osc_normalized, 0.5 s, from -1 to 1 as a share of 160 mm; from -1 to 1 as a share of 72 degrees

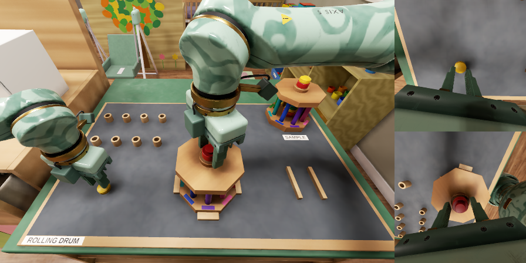R 406 -26 160, 0 0 -100, -89 -46 0, 46. L 398 242 52, 1 0 -100, -22 -98 0, 24. Base. Head 0 46. Camera 196 0 441, 69 0 -73, 0 -100 0

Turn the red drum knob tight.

[0.002, -0.003, 0.002, -0.001, 0.002, 0.818, 0.16, 0.000, 0.000, 0.000, 0.000, 0.000, 0.000, 0.57, 0.000, 0.000, 0.000, 0.000, 0.000]
